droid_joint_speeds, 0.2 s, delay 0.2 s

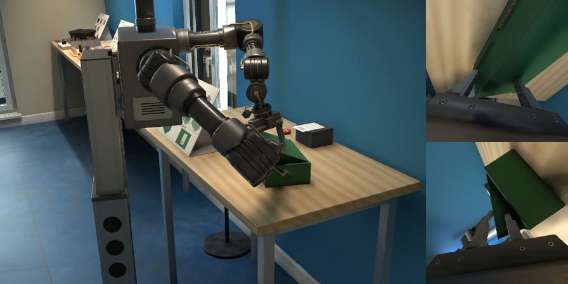R joints 52 54 -106 121 24 -9 -23, 457 -117 123, 54 81 -23, -38 -1 -93, 36. L joints 96 -4 -110 104 -63 -15 124, 456 -62 123, 22 -19 -96, 94 31 16, 80. Torso joints 849. Base. Camera -18 -1619 739, 16 93 -34, 98 -18 -3

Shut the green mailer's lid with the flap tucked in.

[0.64, 0.27, -0.04, 0.05, -0.95, 0.14, 0.24, 0.67, -0.17, 0.39, 0.14, -0.29, 0.28, 0.77, -0.72, 0.28, 0.000, 0.000, 0.000, 0.00]
